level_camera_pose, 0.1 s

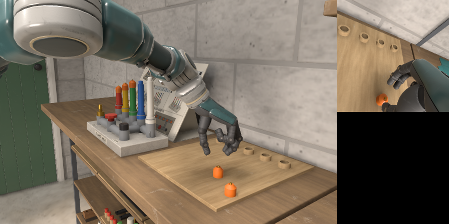R 120 245 646, -1 100 1, 99 0 13, 34, tips 15 22 124, 24 71 125, 6 71 125, -10 40 66, -21 39 60. Base. Camera 322, 0 23 97, 100 0 0
R530561411499600501599500513034t500500500i500500500m500500500r500500500l500500500 B500500500

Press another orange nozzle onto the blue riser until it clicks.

R531565409500600500599500512034
